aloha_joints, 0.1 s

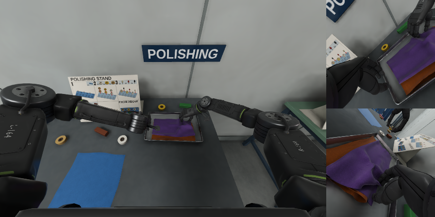R joints 69 35 -97 63 124 -47 -83, 568 -154 18, 8 2 -100, 4 100 2, 30, tips 13 18 104, 18 62 105, 4 60 106, -11 60 102, -23 62 92. L joints 91 34 -120 121 35 -69 105, 466 82 103, 0 -1 -100, -100 4 0, 20, tips 13 -23 104, 18 -56 105, 4 -56 105, -11 -56 102, -23 -58 92. Torso joints 809. Base. Head 0 48. Camera 133 -1 627, 67 0 -74, 0 -100 0
[1.594, 0.590, -2.089, 2.109, 0.609, -1.197, 1.824, 0.25, 0.013, -0.023, 0.104, 0.018, -0.056, 0.105, 0.004, -0.056, 0.105, -0.011, -0.056, 0.102, -0.023, -0.058, 0.092, 1.199, 0.613, -1.688, 1.097, 2.163, -0.819, -1.450, 0.37, 0.013, 0.018, 0.104, 0.018, 0.062, 0.105, 0.004, 0.060, 0.106, -0.011, 0.060, 0.102, -0.023, 0.062, 0.092, 0.809, 0.000, 0.000, 0.000, -0.001, 0.838]

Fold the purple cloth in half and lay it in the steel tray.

[1.593, 0.590, -2.089, 2.107, 0.608, -1.195, 1.824, 0.25, 0.013, -0.023, 0.104, 0.018, -0.056, 0.105, 0.004, -0.055, 0.105, -0.011, -0.056, 0.102, -0.023, -0.058, 0.092, 1.218, 0.614, -1.723, 1.105, 2.185, -0.807, -1.451, 0.31, 0.013, 0.025, 0.103, 0.018, 0.061, 0.105, 0.004, 0.058, 0.105, -0.011, 0.056, 0.102, -0.023, 0.057, 0.092, 0.810, 0.000, 0.000, 0.000, -0.002, 0.837]
